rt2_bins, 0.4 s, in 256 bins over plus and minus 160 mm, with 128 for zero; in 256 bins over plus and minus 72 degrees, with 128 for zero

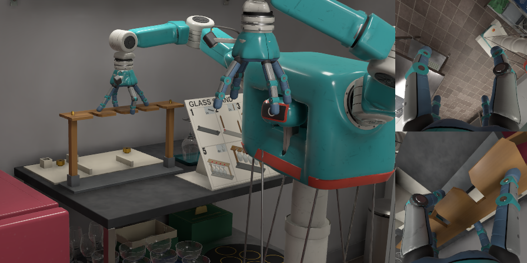R 355 -530 237, -2 -1 -100, 23 -97 0, 78, tips 0 -46 123, 91 0 113, 0 46 123, -86 0 117. L 436 398 436, 0 0 -100, 0 -100 0, 126, tips 0 73 123, 73 0 123, 0 -73 123, -73 0 123. Base. Camera 1047 1418 656, -43 -87 -23, -90 43 3

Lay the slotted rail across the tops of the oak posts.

0 128 128 128 128 128 128 63 128 122 128 131 128 125 128 134 128 123 128 124 128 128 128 128 128 128 0 128 128 128 128 128 128 128 128 128 128 128 128 128 128 128
